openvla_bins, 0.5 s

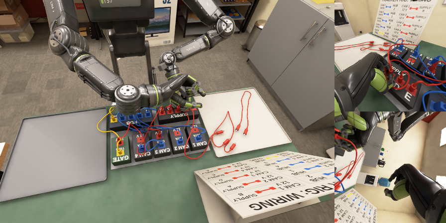R 104 -39 496, 90 41 15, 34 -87 35, 13, tips 15 27 124, 15 67 125, 6 43 74, -10 41 66, -22 39 59. L 49 -5 698, -22 93 30, -92 -30 24, 2, tips 18 -34 106, 19 -57 108, 6 -45 63, -10 -43 56, -22 -42 51. Base. Camera 625, 5 -56 -82

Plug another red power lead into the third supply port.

128 129 128 128 128 128 35 128 128 128 128 128 128 128 128 128 128 128 128 128 128 128 128 123 120 127 127 129 0 128 128 128 128 128 128 128 128 128 128 128 128 128 128 128 128 128 128
